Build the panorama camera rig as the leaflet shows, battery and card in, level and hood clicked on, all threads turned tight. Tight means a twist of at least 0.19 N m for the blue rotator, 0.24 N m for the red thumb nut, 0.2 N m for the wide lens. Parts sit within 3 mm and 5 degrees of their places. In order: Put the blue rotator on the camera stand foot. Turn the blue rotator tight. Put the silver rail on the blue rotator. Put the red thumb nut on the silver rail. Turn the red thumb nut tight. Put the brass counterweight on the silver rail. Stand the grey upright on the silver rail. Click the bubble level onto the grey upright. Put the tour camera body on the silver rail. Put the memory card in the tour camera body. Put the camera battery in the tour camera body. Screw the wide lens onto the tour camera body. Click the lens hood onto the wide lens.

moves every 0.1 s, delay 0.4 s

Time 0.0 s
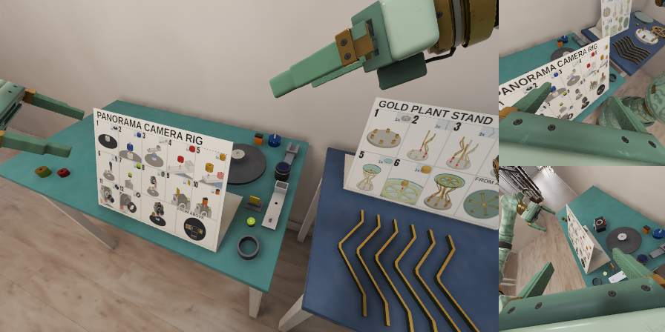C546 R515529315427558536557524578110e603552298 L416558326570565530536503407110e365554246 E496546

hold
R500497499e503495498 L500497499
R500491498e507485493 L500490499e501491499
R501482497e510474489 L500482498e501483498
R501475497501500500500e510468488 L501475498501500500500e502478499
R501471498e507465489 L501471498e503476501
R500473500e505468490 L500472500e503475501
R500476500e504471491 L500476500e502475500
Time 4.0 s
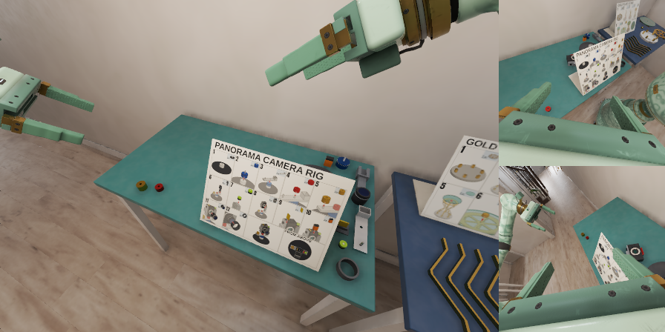C546 R514530324427559536557524578110e610544296 L415559336570565529536503407110e368553255 E496546

B519498523
B522498526
B525498529
B527498532
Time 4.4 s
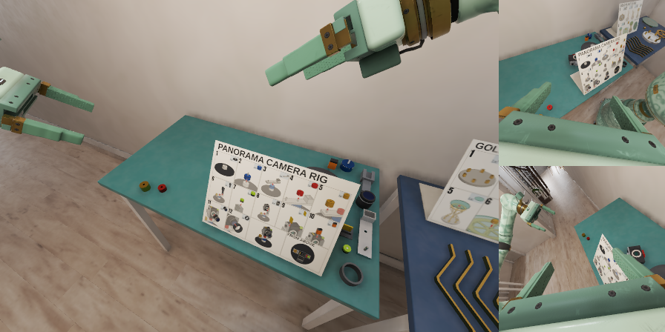C546 R514530324427558536557524578110e610544296 L415558336570565530536503407110e368553255 E496546

L499500500 B528498533
B529498533
B528498533
B527498532
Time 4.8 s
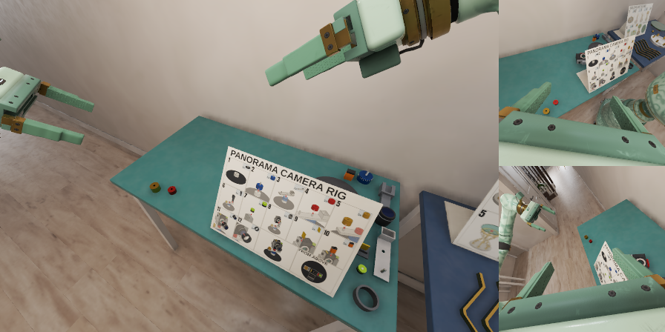C546 R514530324427558536557524578110e609544296 L415558336570565530537503407110e367553255 E496546

B525498529
B522498526
B518498522
B514499517
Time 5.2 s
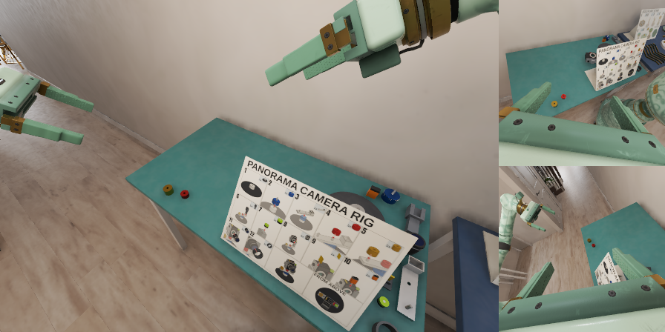C546 R514530324427558535557524578110e610544296 L415558336570565529536503407110e367553254 E496546

B510499511
B505499506
hold
hold
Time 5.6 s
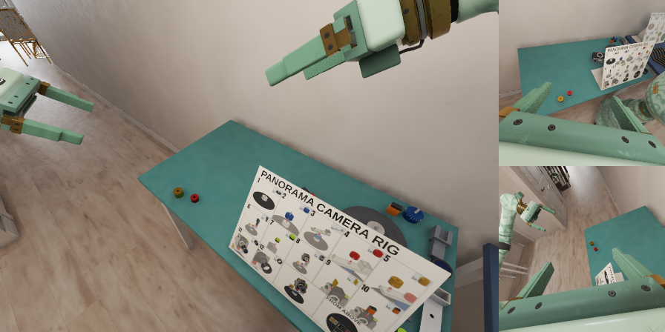C546 R514530324427558535557524578110e610544295 L415558335570565529536503407110e367553254 E496546

hold
hold
hold
E491501
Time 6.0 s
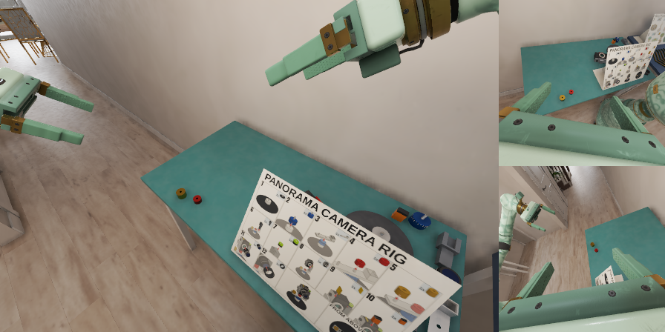C546 R514530324427558536557524578110e610544296 L415558336570565529536503407110e367553255 E496546

E467503
E433506
E400509
E376512
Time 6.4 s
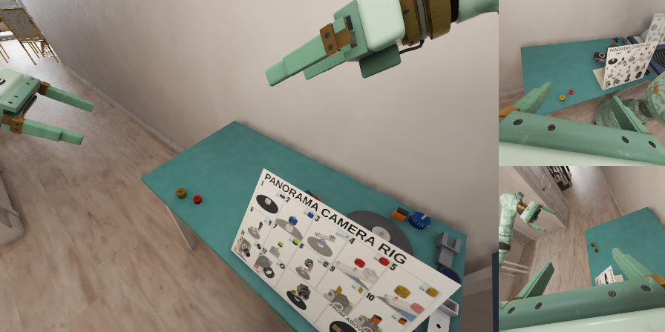C546 R513530324427558535557524579110e609544296 L414558335570565530537503407110e367553254 E496546

E367513
E373512
E395510
E430507
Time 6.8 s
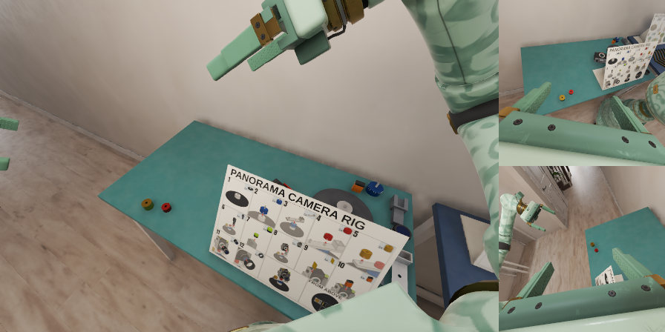C548 R481529324419558508527524593110e581543330 L384558300556565552566503425110e367552208 E476547

hold
hold
hold
hold
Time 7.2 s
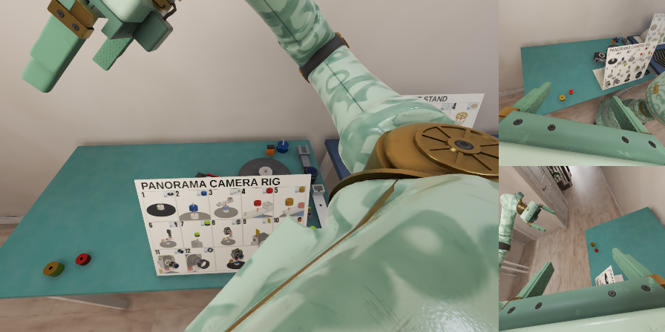C550 R440528305424558470481524595110e526542356 L365557240526565572593503464110e392551150 E449550

hold
hold
hold
R501500499499500500500
R501501498496500500500
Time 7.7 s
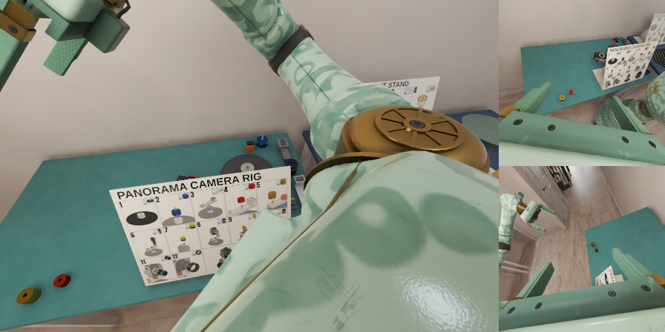C551 R436528302426558467476524594110e520542357 L364557233522565573595503469110e396551145 E446550

R501502495492499499500e505505501
R501503493486499498500e507508501
R501504490480499497500e509513501
R502503489474499496500e512519501
R503500489468499496500e516520500
R503496491462501494500e520522500
